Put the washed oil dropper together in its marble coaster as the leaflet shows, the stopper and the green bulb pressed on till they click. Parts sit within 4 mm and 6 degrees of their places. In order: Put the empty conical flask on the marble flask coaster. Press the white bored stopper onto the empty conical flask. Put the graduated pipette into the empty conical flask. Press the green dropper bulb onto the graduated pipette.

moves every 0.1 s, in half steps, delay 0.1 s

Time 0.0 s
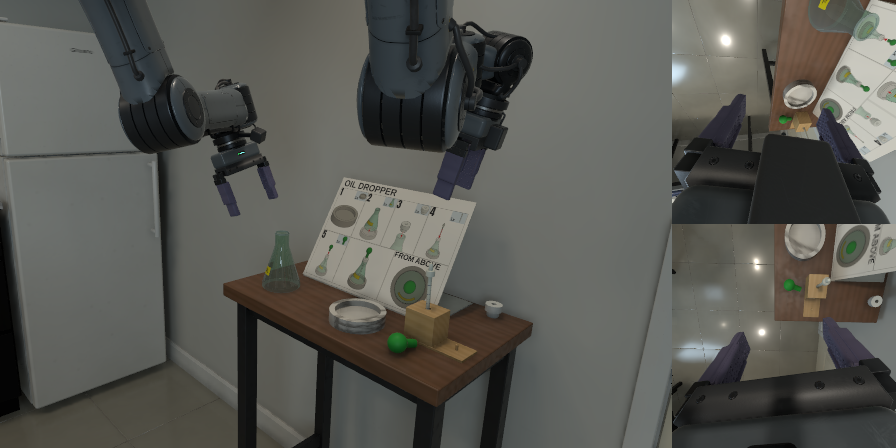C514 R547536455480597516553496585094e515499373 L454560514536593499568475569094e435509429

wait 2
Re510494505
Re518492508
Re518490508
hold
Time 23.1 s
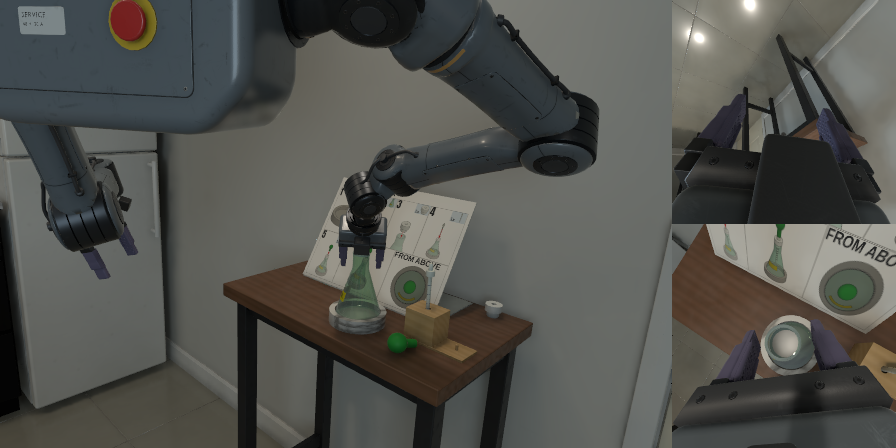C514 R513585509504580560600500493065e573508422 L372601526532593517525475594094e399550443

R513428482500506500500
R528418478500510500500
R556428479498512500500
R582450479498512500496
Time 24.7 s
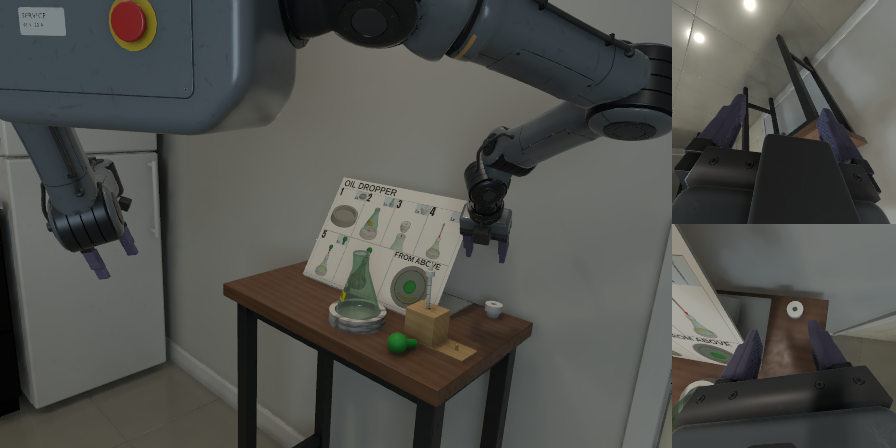C514 R584580510527581552589501454059e585495404 L373602526532593517525475594094e398551443

R541572545500512498500
R524586526500510500500
R510576512500508500500
R502554502
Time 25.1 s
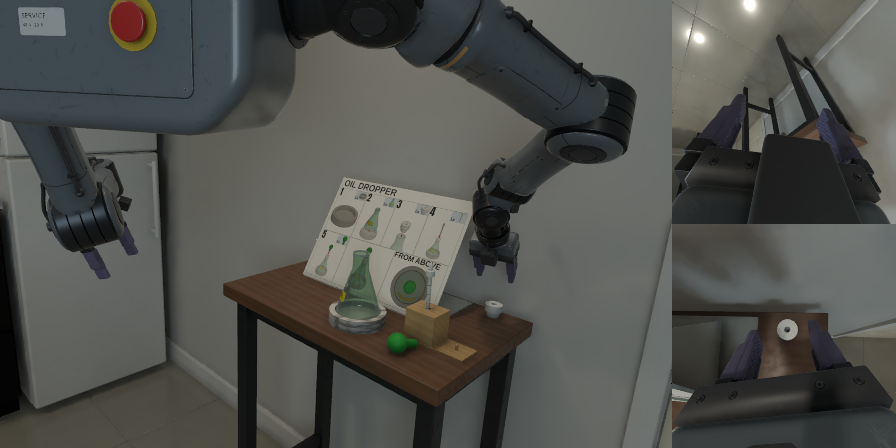C514 R593596518531581549584500446059e579503415 L373601526532593517525475594094e399551443

R498528500
hold
hold
R503516507500502500500
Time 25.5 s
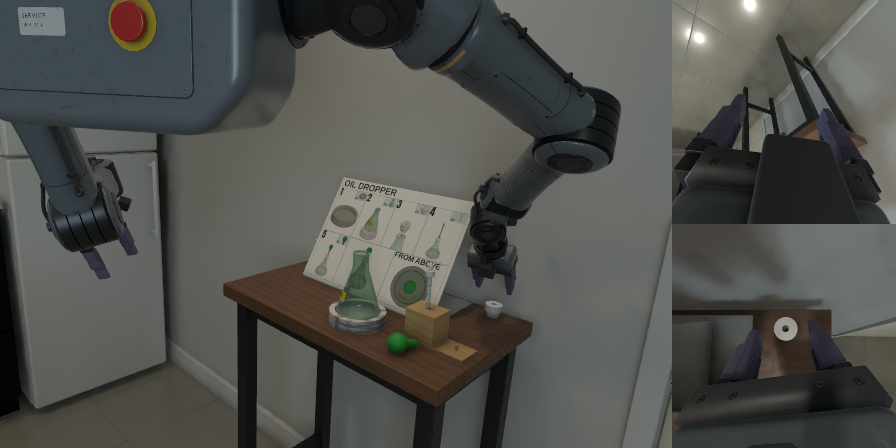C514 R592601518532581549584500445059e576507418 L373601526532593517525475594094e398551443

R506536513
R509550520
R513556522
R511548518
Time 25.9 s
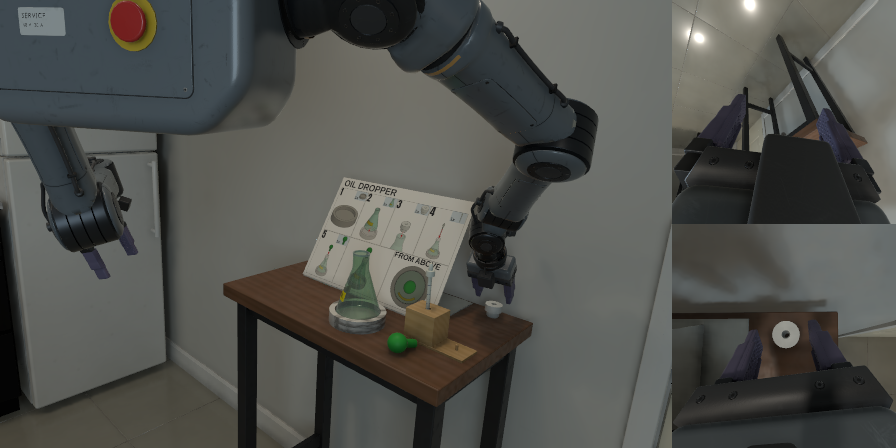C514 R594609522532581549583500445059e572511422 L373601526532593517525475594094e398551443

R506534513
R505516507
hold
hold
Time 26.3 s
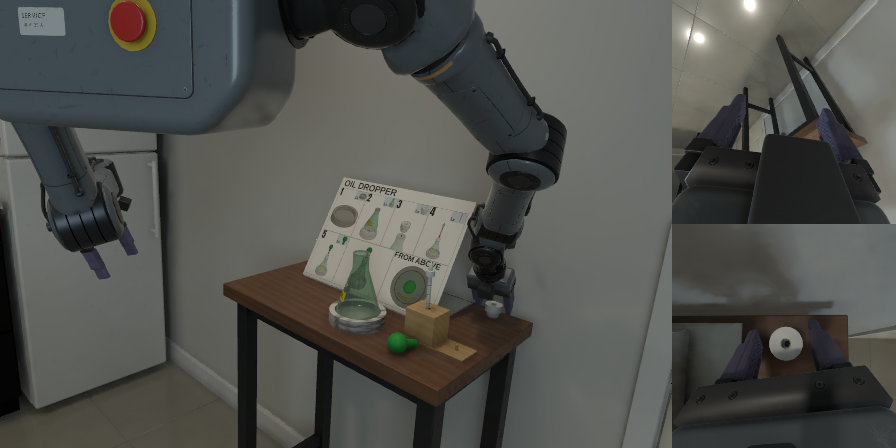C514 R596616524532581549583500445059e565515428 L373601526532593517525475594094e398551443

R500500500500500500466
hold
hold
hold
hold
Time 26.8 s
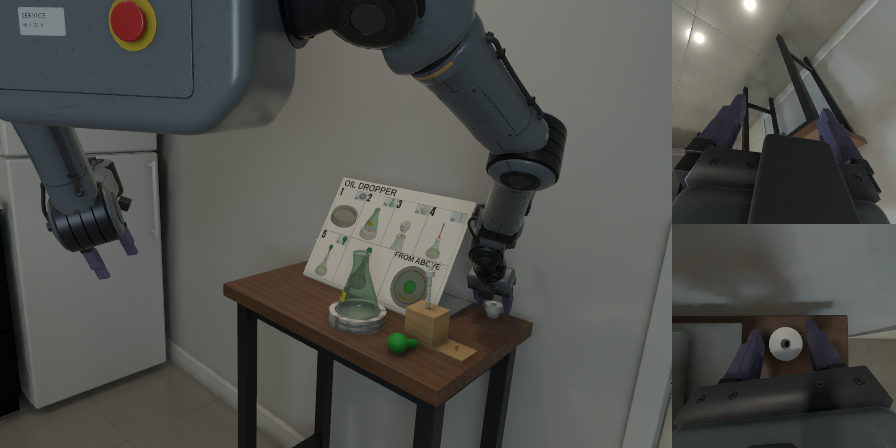C514 R596616524532581549583500445047e565515428 L373601526532593517525475594094e398551443

hold
hold
hold
R500476500
R500448500500498500500
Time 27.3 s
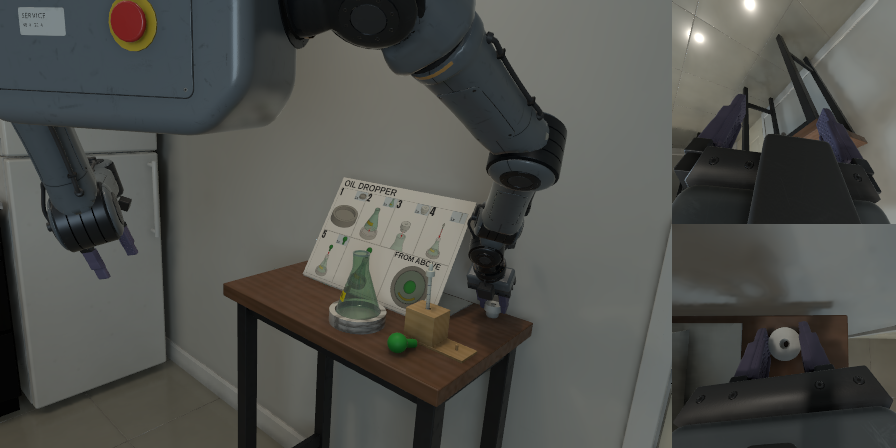C514 R596615524532581549583500445038e565515428 L373601526532593517525475594094e398551443

R500418498500496500500
R497400493500492500500
R492392489500490500500
R485394481500488500500
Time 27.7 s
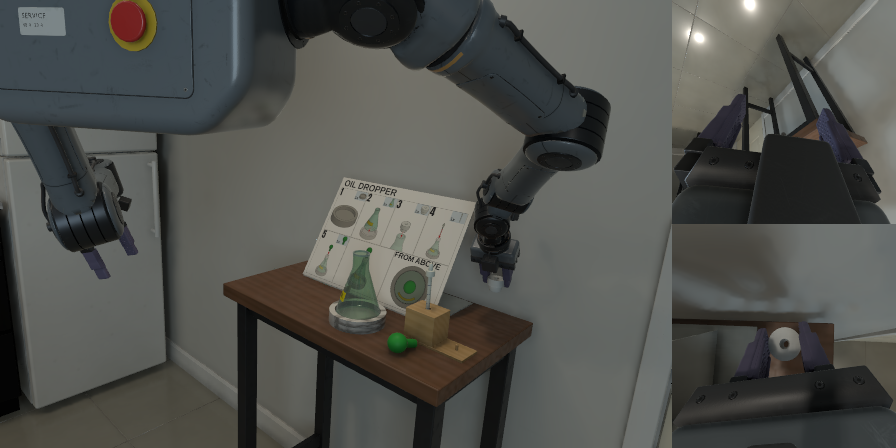C514 R595596523531581551586500448038e574507421 L373601526532593517525475594094e398551443

R474400470498486500500
R464408456498486502500
R453432438500486502500
R441458426500484500500
